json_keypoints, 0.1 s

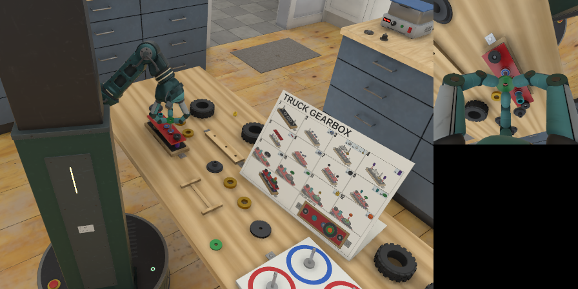R 50 -297 97, 0 0 -100, 61 79 0, 27, tips 0 -23 136, 19 11 136, -18 11 136. Base. Camera -987 -190 836, 75 -20 -63, -21 -98 5
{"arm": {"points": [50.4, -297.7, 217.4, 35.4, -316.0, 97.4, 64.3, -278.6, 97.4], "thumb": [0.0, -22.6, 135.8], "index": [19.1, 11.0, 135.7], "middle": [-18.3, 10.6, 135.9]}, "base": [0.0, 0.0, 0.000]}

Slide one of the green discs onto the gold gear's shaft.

{"arm": {"points": [50.3, -297.5, 214.3, 40.0, -310.3, 94.3, 59.8, -284.6, 94.3], "thumb": [0.0, -18.7, 133.8], "index": [16.0, 6.9, 133.2], "middle": [-15.2, 6.5, 133.3]}, "base": [0.1, 0.0, 0.000]}
